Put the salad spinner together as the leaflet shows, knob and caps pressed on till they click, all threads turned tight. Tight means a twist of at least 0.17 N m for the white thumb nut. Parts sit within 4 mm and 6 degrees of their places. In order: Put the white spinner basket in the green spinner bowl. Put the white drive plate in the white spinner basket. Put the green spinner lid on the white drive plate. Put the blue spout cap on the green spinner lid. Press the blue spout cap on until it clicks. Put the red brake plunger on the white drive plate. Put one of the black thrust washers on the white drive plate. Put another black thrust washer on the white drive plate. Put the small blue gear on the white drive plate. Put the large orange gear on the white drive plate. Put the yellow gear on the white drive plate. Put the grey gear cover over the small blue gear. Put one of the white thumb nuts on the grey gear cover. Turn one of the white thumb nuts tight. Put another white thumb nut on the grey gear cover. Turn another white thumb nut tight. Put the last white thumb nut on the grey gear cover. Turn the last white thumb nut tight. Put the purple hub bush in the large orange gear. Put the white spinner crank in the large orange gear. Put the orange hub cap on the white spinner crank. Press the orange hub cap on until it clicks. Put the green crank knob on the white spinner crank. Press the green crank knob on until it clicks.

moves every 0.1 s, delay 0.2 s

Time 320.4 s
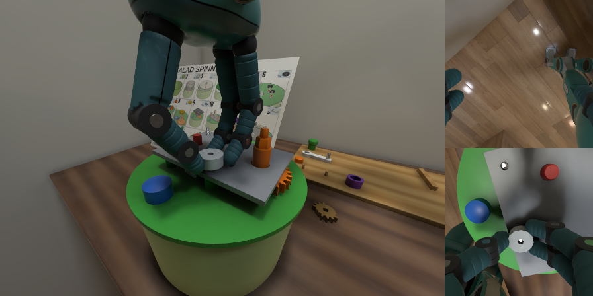C524 R497514282500600500575500566016t500483645i512515646m488517646e568450301 L390477232500600500597500523113t500565646i512436647m488436647e380437160 E486524

Rt500497500i500503500m500503500
Ri500503500
hold
Rt500499500i500503500m500500501
R500499500t500499500
R500493500i500502500m500500501
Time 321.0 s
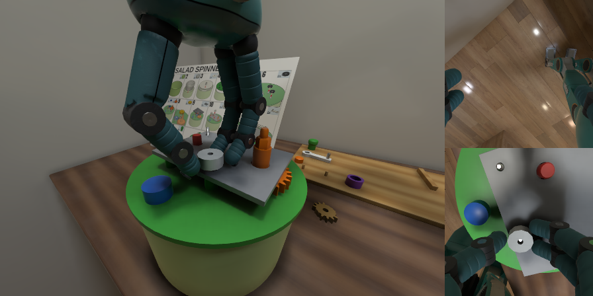C524 R497514282500600500575500566024t500479645i512519646m488520646e568450301 L390477232500600500597500523113t500565646i512436647m488436647e380437160 E486524

R500488500500496500500t500499500
R498491499500476500500m500501500
R497497499500455500500
R497500499500446500500
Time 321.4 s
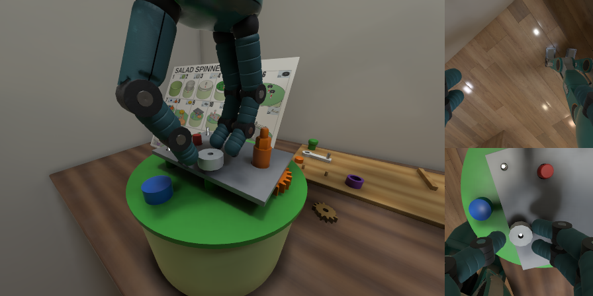C524 R497510282500600500564500577025t500478645i512521647m488520647e568449301 L390477232500600501597500523113t500565646i512436647m488436647e380437160 E486524

R499500500500444500500
R501500500500444501500e501506501
R501500500500444501500
R501500500501443501500
